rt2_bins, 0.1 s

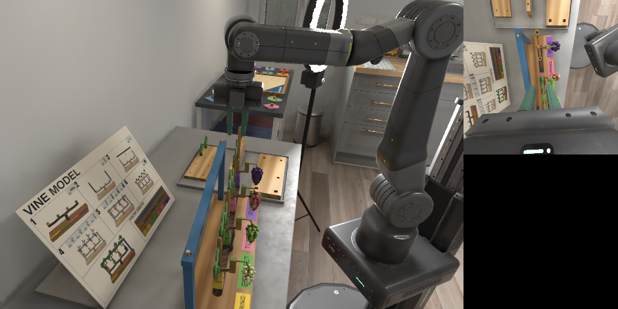R 462 -200 354, 0 0 -100, -88 48 0, 22. Base. Camera 742 434 692, -34 -79 -51, -93 37 4

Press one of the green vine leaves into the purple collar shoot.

0 126 113 127 128 128 128 205 128 128 128
